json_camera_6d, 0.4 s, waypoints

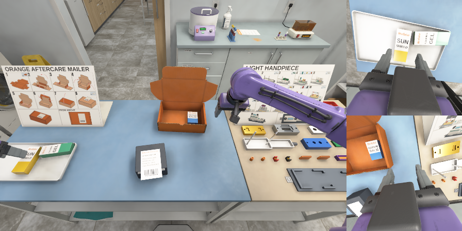R 220 -7 640, 1 44 90, 100 5 -4, 60. L -613 146 573, 1 44 90, 100 0 -1, 66. Base. Head 0 49. Camera 629, 0 -66 -75
{"right": {"position": [0.220, -0.007, 0.640], "rotation": [0.058, -0.897, 0.439, 0.998, 0.048, -0.035], "gripper": 0.060}, "left": {"position": [-0.613, 0.146, 0.573], "rotation": [0.006, -0.900, 0.437, 1.000, 0.002, -0.008], "gripper": 0.066}, "base": [0.000, 0.000, 0.000], "head": [0.001, 0.849]}

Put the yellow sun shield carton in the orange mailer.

{"right": {"position": [0.220, -0.007, 0.640], "rotation": [0.058, -0.897, 0.439, 0.998, 0.048, -0.036], "gripper": 0.060}, "left": {"position": [-0.621, 0.196, 0.628], "rotation": [0.008, -0.897, 0.442, 1.000, 0.004, -0.009], "gripper": 0.066}, "base": [0.000, 0.000, 0.000], "head": [0.001, 0.849]}
